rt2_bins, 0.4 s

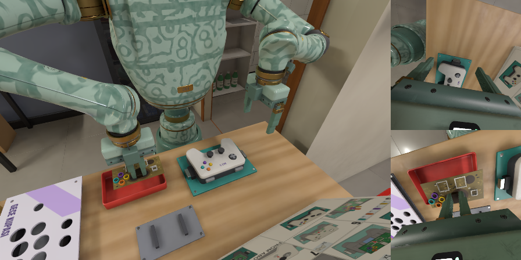R 385 -225 897, 1 0 -100, 1 100 0, 15. L 390 139 967, 0 0 -100, 100 0 0, 100. Base. Camera 730 -198 1302, -71 28 -65, 39 92 -2

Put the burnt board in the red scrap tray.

0 120 118 114 128 128 128 235 128 128 128 128 128 128 23 128 128 128
